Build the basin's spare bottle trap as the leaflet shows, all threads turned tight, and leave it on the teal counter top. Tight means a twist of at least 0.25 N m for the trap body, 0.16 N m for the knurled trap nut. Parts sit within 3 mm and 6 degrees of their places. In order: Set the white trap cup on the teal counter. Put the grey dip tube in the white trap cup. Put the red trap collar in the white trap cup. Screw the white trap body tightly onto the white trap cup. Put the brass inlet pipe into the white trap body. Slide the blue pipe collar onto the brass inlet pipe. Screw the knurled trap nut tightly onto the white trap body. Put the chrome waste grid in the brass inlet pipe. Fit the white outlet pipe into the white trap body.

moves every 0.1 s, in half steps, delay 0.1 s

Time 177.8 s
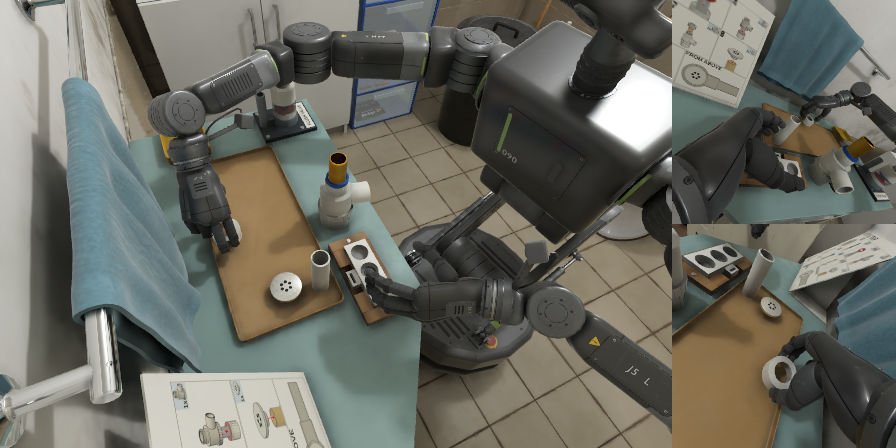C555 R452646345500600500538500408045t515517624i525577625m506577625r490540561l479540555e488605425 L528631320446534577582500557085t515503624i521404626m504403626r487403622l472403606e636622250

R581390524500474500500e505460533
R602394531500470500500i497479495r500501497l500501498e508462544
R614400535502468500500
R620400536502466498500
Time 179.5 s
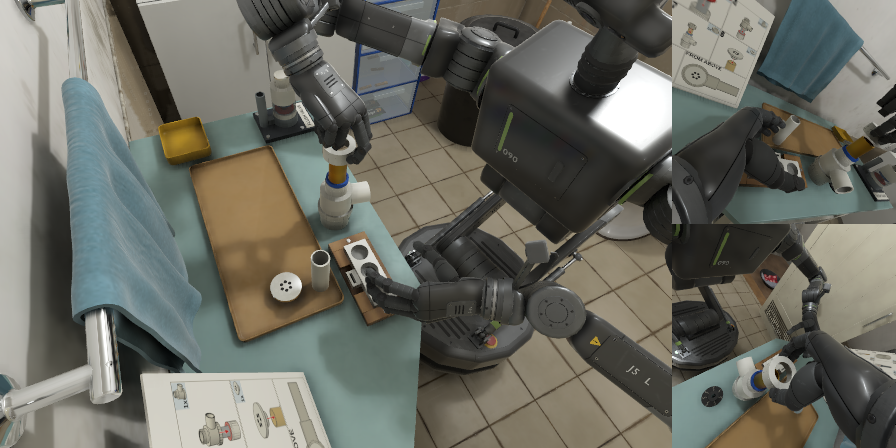C555 R503607361500600499581500442046t515517624i523577625m505577625r490543556l478542551e492590441 L528631320446534577582500557085t515503624i521404626m504403626r487403622l472403606e636622250

R502514500502500500500
R502528502
R502534502
R501530504
R502522502
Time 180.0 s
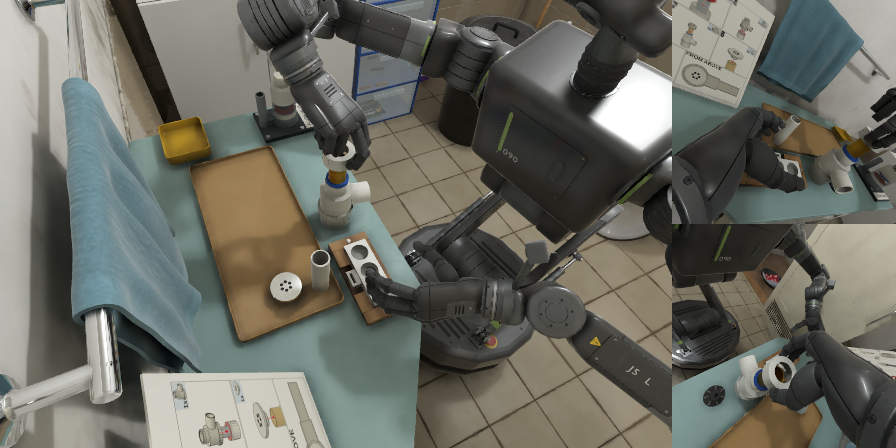C555 R503611361500600500581500442046t515517624i523577625m505577625r490543556l478542551e492592442 L528631320446534577582500557085t515503624i521404626m504403626r487403622l472403606e636622250

R502518502
R502516500
R502520500
R502524500
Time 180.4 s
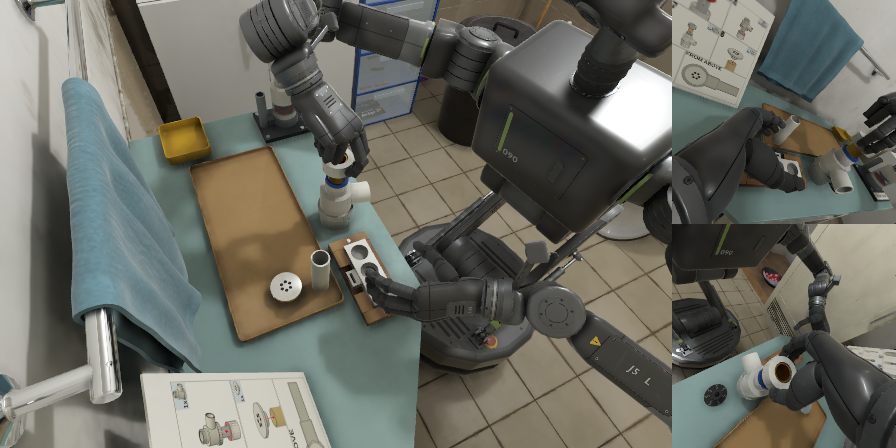C555 R503615361500600500581500442046t515517624i523577625m505577625r490543556l478542551e492594443 L528631320446534577582500557085t515503624i521404626m504403626r487403622l472403606e636622250

R502528500e501506506
R502528500
R502528500
R502522502
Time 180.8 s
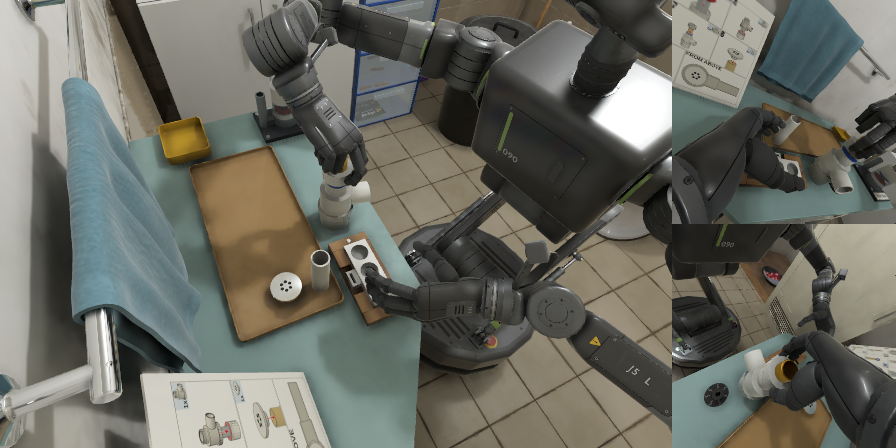C555 R503621361500600500581500441046t515517624i523577625m505577625r490543556l478542551e492595444 L528631320446534577582500557085t515503624i521404626m504403626r487403622l472403606e636622250

R502516502
R502508500
R502502500
hold
